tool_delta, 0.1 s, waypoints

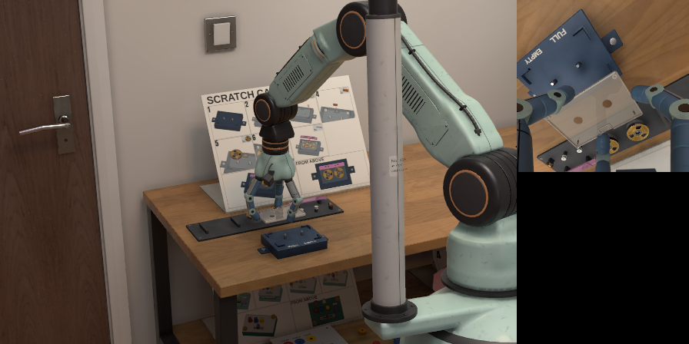R 24 812 1799, -1 100 1, -76 -2 65, 72, tips 0 -44 146, 38 22 147, -38 22 146. Camera 879, -1 37 93, 100 2 0

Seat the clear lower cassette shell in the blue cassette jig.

R503489501500501500485t500503500i497499500m503497500
